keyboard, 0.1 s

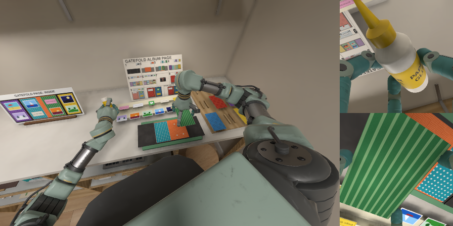R 69 506 418, 1 100 0, -98 1 -21, 111, tips 0 -65 147, 54 32 147, -54 32 147. L -347 461 471, -28 18 94, -93 19 -31, 34, tips 0 35 147, 19 -9 145, -15 -12 144. Base. Head -29 49. Camera 609, 0 75 66, 100 0 0

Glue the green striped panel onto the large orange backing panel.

R> a5 f8 s5 x3 L> x15
